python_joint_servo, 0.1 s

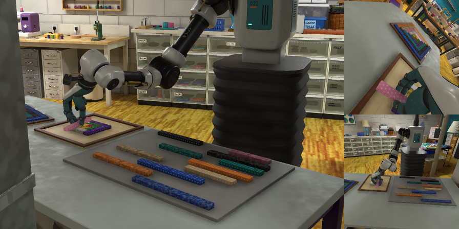R joints 27 24 74 -14 -106 84, 443 -507 901, -8 7 -99, -19 -98 -5, 18, tips 15 29 124, 23 62 126, 6 63 125, -10 41 58, -22 41 53. Torso joints 399. Base. Camera 1583 350 1316, -88 -39 -27, -41 91 0
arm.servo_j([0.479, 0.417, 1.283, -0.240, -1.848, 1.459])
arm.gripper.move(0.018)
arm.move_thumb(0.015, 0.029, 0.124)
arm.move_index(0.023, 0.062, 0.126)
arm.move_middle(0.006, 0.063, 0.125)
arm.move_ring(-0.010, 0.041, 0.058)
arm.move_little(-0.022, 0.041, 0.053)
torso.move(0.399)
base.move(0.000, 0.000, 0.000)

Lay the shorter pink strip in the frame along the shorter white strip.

arm.servo_j([0.331, 0.570, 1.436, -0.034, -1.868, 1.549])
arm.gripper.move(0.003)
arm.move_thumb(0.016, 0.037, 0.122)
arm.move_index(0.023, 0.058, 0.125)
arm.move_middle(0.006, 0.060, 0.124)
arm.move_little(-0.021, 0.041, 0.053)
